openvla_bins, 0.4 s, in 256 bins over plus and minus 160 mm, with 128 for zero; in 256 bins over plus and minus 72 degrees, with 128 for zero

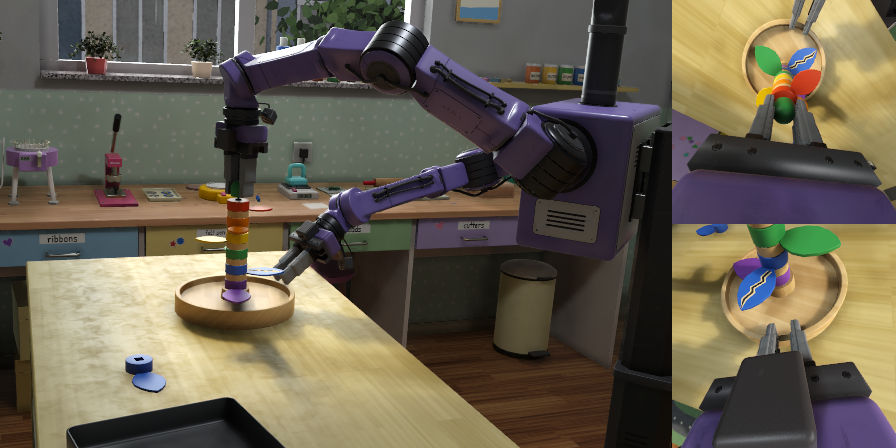R -108 101 1683, -66 64 -40, -65 -21 73, 20. L -181 -66 1570, -6 97 23, 75 20 -64, 29. Camera 543, 6 -97 -23

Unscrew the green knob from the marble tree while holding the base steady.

128 128 128 128 128 128 54 128 128 128 129 117 125 119
